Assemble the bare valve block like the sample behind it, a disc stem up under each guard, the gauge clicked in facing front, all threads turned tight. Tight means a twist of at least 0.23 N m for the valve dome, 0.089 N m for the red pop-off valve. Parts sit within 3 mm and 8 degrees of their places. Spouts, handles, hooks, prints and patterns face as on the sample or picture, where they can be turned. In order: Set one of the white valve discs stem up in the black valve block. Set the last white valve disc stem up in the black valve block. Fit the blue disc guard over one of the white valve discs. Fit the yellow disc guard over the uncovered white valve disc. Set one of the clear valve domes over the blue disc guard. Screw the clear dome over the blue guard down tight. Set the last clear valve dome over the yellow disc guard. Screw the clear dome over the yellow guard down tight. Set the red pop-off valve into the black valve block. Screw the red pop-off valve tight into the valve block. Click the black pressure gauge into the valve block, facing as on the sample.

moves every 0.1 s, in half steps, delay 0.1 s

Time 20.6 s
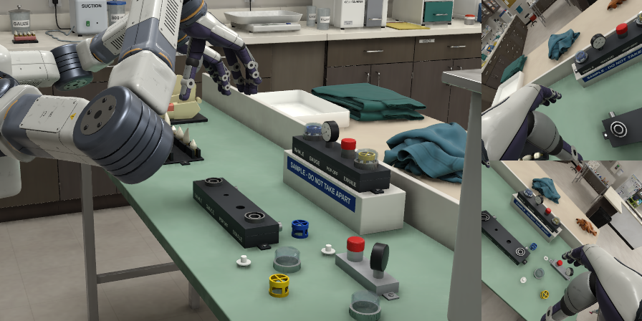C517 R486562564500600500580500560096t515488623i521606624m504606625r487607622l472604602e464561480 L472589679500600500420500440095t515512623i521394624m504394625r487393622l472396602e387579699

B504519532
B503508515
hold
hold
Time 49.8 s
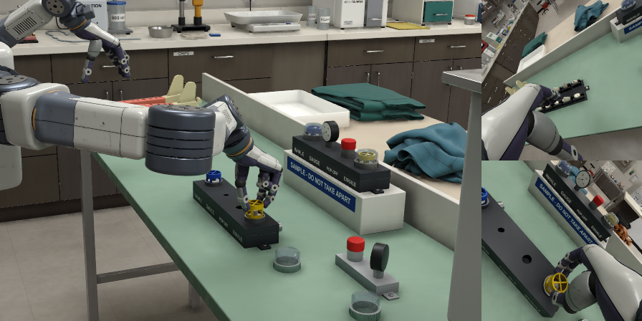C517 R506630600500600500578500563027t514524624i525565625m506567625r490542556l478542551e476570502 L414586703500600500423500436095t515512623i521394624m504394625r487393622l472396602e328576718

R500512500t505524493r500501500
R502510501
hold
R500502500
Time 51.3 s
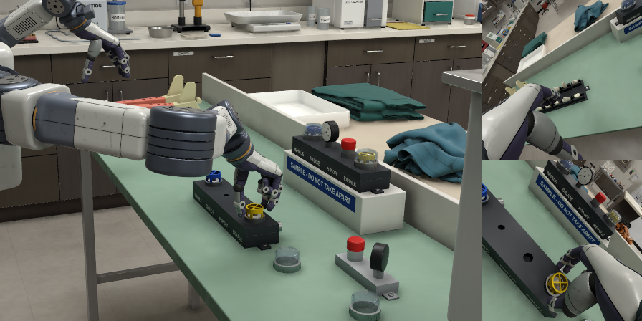C517 R506631600500600500578500563061t516508624i525584625m506585625r490542560l478540554e476570502 L414586703500600500423500436095t515512623i521394624m504394625r487393622l472396602e328576718

R516460463500498500500r500497504l500499505
R527472436
R539492412r500500502l501500504
R544510401r500500502
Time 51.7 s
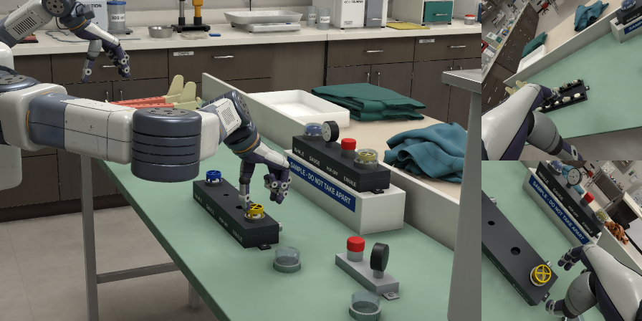C517 R511626588500600500577500564063t515508624i524586626m506586625r490539564l478539559e469570492 L414586703500600500423500436095t515512623i521394624m504394625r487393622l472396602e328576718

R544524401
R541530409498498499500r500501502
R533532427
R520534452
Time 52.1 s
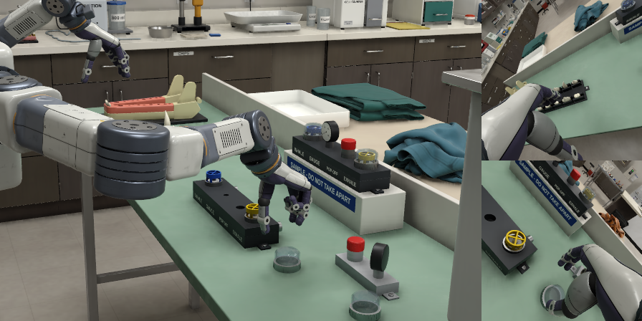C517 R520631570500600500577500564063t515508624i524586626m506586625r490540566l479539560e460572483 L414586703500600500423500436095t515512623i521394624m504394625r487393622l472396602e328576718

R511528474
R505516489
hold
hold
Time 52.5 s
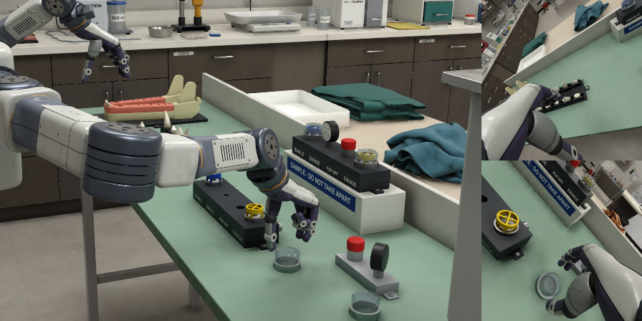C517 R521635566500600499577500564063t515508624i524586626m506586625r490540566l479539560e459572482 L414586703500600500423500436095t515512623i521394624m504394625r487393622l472396602e328576718

R499518502t500505500i500496500m500495500
R501534503
R502540501i500496500m500495500
R500534500t500504500i500495500m500495500
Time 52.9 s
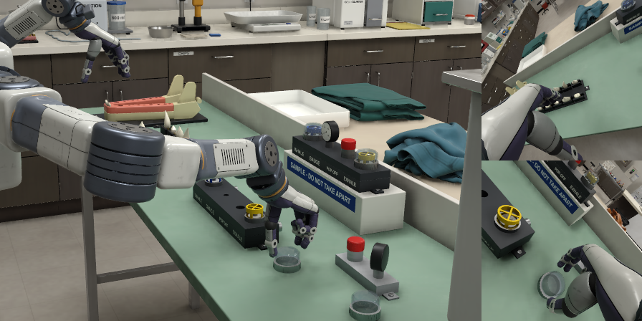C517 R521640566500600499577500564054t515512624i524582626m506581625r490540566l479539560e460572483 L414586703500600500423500436095t515512623i521394624m504394625r487393622l472396602e328576718

R500520500t500504500i500495500m500495500
Rt500504500i500495500m500495500
R500500500t500504500i500494500m500495500
Rt500504500i500494500m500495500
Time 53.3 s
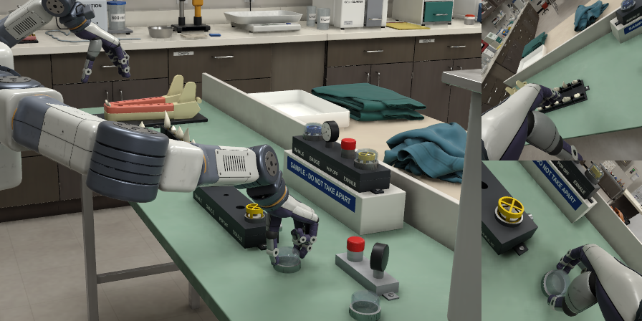C517 R521643566500600499577500564044t515516625i524576626m506575625r490540566l479539560e460572483 L414586703500600500423500436095t515512623i521394624m504394625r487393622l472396602e328576718

Rt500500499i500499500m500499500
R500496500t501511499i499495499m500496499r500500498l500500499
R499480502502498501500t502522496i499490498m500491497r500500497l500500497
R497460507502494501500t502530493i499486497m499487496
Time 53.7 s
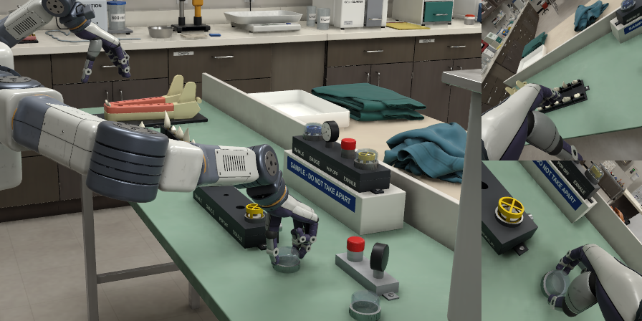C517 R521642567500600500576500565041t515518624i524574626m506574625r490540565l479540559e460572483 L414586703500600500423500436095t515512623i521394624m504394625r487393622l472396602e328576718

R490438524500488500500m499487495r500500497l501500497
R479424543500484500500t502529492i498483496m500485495r500500497
R471426568500480500500r500500497l501501498
R464440585500480500500r500500497l500500498
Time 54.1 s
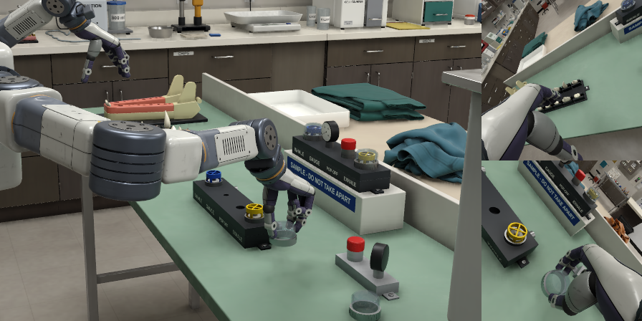C517 R517628575500600500569500572039t515519624i524573626m506573625r490540561l479540555e462571484 L414586703500600500423500436095t515512623i521394624m504394625r487393622l472396602e328576718

R459456596500480500500
R457466601500480500500r500501497l500500498e550484556 Le499500502
R454474602500482500500e552480566
R455478605500482500500e552478572
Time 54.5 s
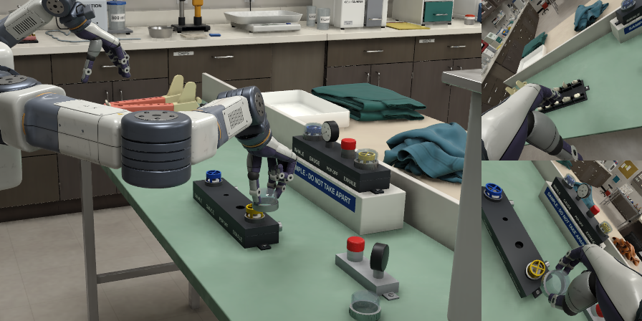C517 R509620595500600500559500581039t515519624i524573626m507573625r491541558l479540553e472569495 L414586703500600500423500436095t515512623i521394624m504394625r487393622l472396602e328576718

R453488604500484500500r499501498l500501498
R455490605502484501500
R455490607502484501500
R455488607500482500500t503529492r500502499l500501499
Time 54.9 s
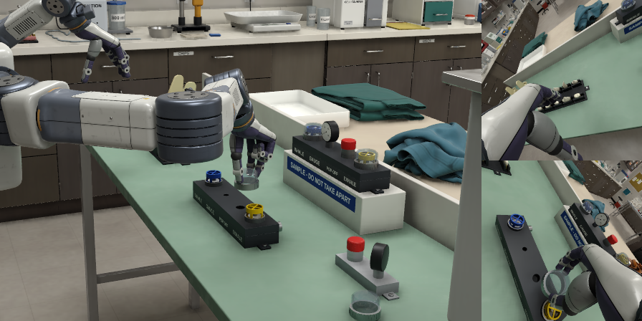C517 R500618616500600500549500587039t515519624i524573626m507573625r490542556l478541551e482566512 L414586703500600500423500436095t515512623i521394624m504394625r487393622l472396602e328576718

R453490606500482500500e534484595
R453492606500484500500e528482599
R453494606500484500500e521486603
R454500602502484501500e515496598
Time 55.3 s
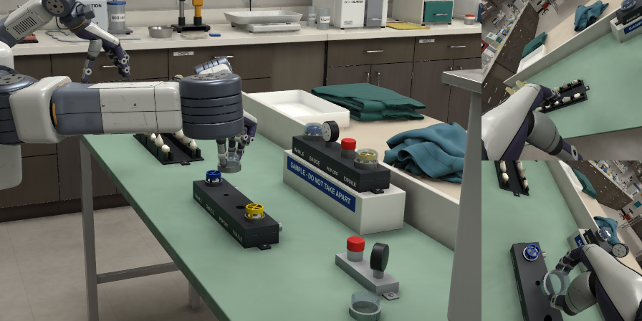C517 R490616638500600499538500593039t515519624i524573626m507573625r490543555l478542550e488563533 L414586703500600500423500436095t515512623i521394624m504394625r487393622l472396602e328576718

R459518591502484501500e508502593
R469534574500484500500
R480540546501488498500
R492536518
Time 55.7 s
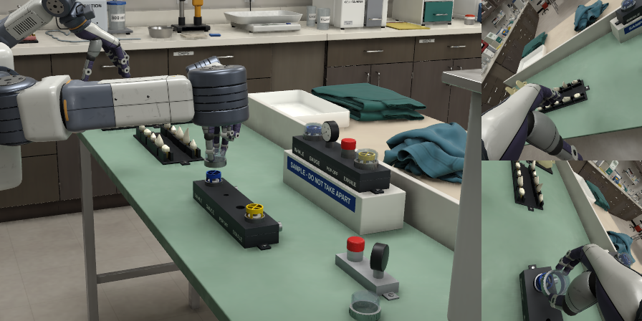C517 R483621654500600499528501596039t515519624i524573626m507573625r490543555l478542550e489564549 L414586703500600500423500436095t515512623i521394624m504394625r487393622l472396602e328576718

R499522502502498501500
R500508500
hold
hold
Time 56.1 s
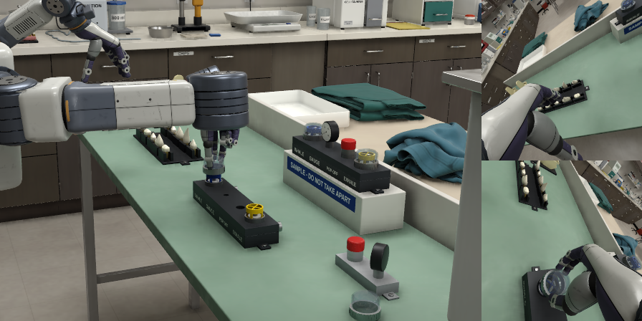C517 R483625654500600500527500596039t515519624i524573626m507573625r490543555l478542550e489566549 L414586703500600500423500436095t515512623i521394624m504394625r487393622l472396602e328576718

hold
hold
R501504498
R500506500
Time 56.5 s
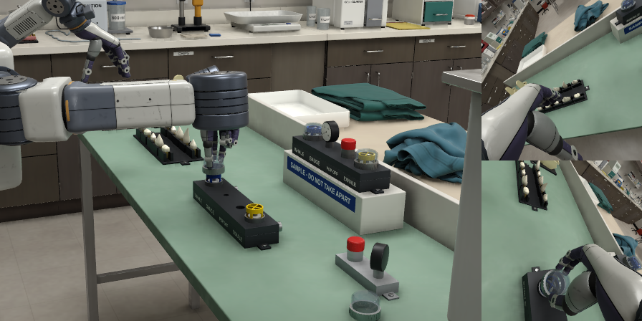C517 R483625654500600500527500596039t515519624i524573626m507573625r490543555l478542550e489566549 L414586703500600500423500436095t515512623i521394624m504394625r487393622l472396602e328576718

R498508499
R498508499
R500508500
R500508500
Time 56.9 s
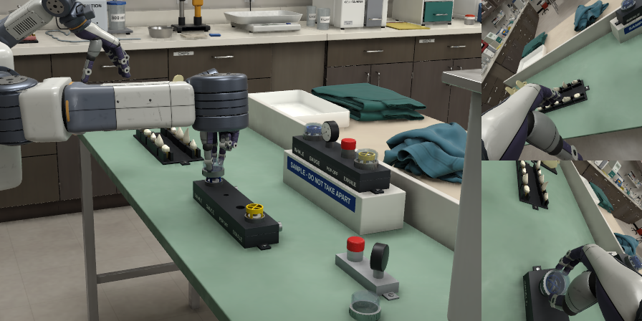C517 R483627654500600500527500596039t515519624i524573626m507573625r490543555l478542550e489567549 L414586703500600500423500436095t515512623i521394624m504394625r487393622l472396602e328576718

R500510500
R500512500
R500512500
R500512500
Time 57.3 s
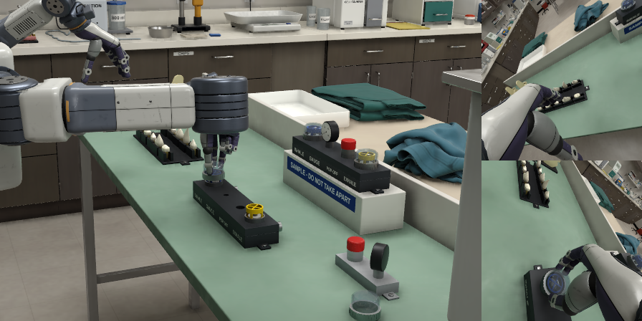C517 R483629654500600500527500596039t515519624i524573626m507573625r490543555l478542550e489568549 L414586703500600500423500436095t515512623i521394624m504394625r487393622l472396602e328576718

R500512500
R500512500
R500512500
R500508500
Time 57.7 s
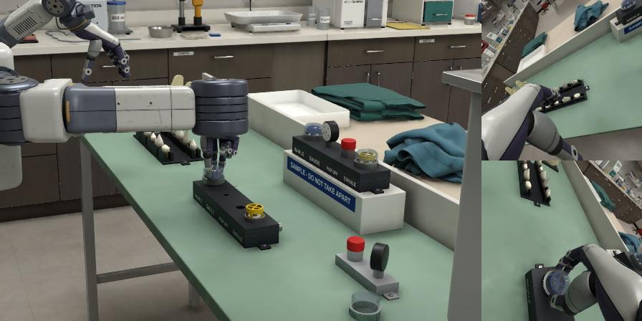C517 R483631654500600500527500596039t515519624i524573626m507573625r490543555l478542550e489569549 L414586703500600500423500436095t515512623i521394624m504394625r487393622l472396602e328576718

hold
hold
R498504499498516499500
R498502499498536499500
R498502499500566500500e500512526
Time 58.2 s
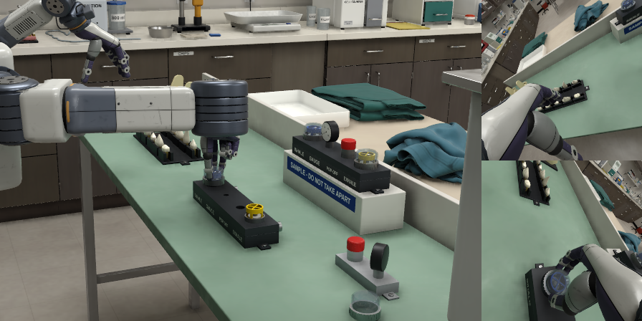C517 R483631654500600500534500594039t515519624i524573626m507573625r490543555l478542550e489569551 L414586703500600500423500436095t515512623i521394624m504394625r487393622l472396602e328576718

R500502500500590500500
R500502500500608500500
R500502500501616498500
R500500500499620497500
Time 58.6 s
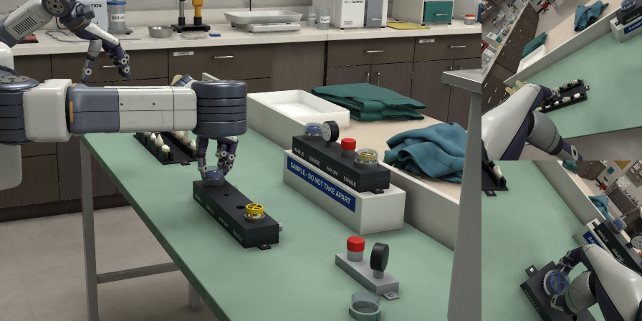C517 R483631654499600500583501556039t515519624i524573626m507573625r490543555l478542550e488571563 L414586703500600500423500436095t515512623i521394624m504394625r487393622l472396602e328576718

R499500502498620499500
R499502502498620499500t504530492m499486496e464502604 Le500502500
R498500499498618499500e458472599 Le500502500
R498500499499582497500e468464569 Le500500500
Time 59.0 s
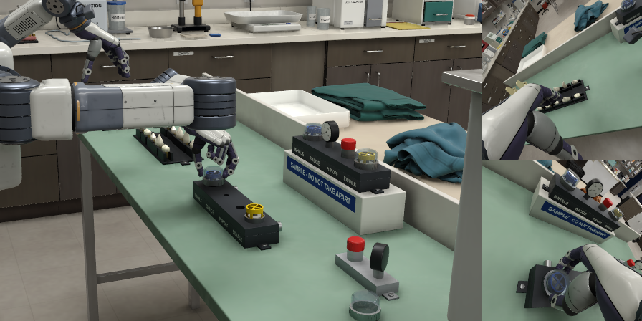C517 R483631654499600500597501477039t514519624i524573626m506573625r490543555l478542550e481571583 L414586703500600500423500436095t515512623i521394624m504394625r487393622l472396602e328576718

R499500502499538497500
R500500500500510500500
hold
hold
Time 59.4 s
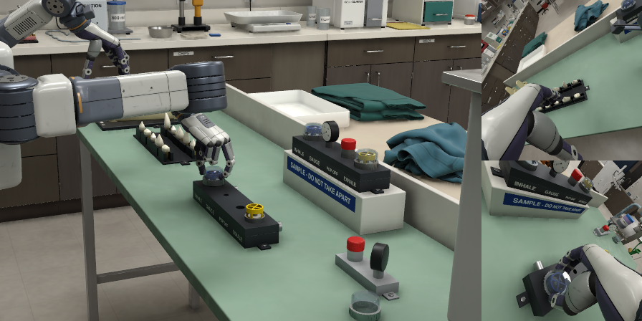C517 R483631654500600500588500452039t515519624i524573626m506573625r490543555l478542550e479568587 L414586703500600500423500436095t515512623i521394624m504394625r487393622l472396602e328576718

Rt503518496i498490498m500491498
Rt500503500i500498500m500498500
Rt500498500i500502500m500502500
Rt500497500i500504500m500504500
Rt500493500i500507500m500508500r500499501l500499501
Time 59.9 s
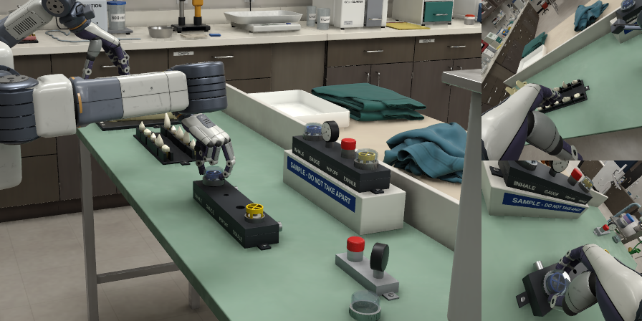C517 R483631654500600500588500452044t515516625i525575626m506575626r490543555l478542550e479568587 L414586703500600500423500436095t515512623i521394624m504394625r487393622l472396602e328576718

Rt500493500i500507500m500508500r500499502l501497503
Rt500496500m500504500r500498506l500499504
Rt500500499i499501500r500499504l500499503
R507498503500496500500t500501500r500499506l501499505
